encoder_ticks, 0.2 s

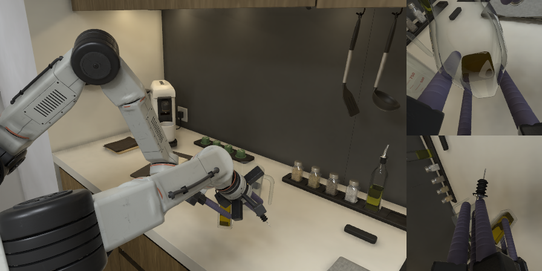R joints 105 -1 71 69 73 44 -98, 754 250 166, 53 48 -70, -4 -81 -58, 12. L joints 135 -1 -21 118 157 -60 44, 692 339 96, 84 -17 -51, -20 -98 0, 67. Torso joints 779. Camera 614 -505 657, -1 93 -35, 100 1 0
3240,2034,2852,2828,2877,2549,931,12,3586,2035,1807,3393,3830,1360,2552,67,779

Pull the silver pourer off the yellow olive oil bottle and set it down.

3232,2019,2805,2820,2838,2537,902,0,3587,2036,1806,3394,3829,1360,2553,57,779
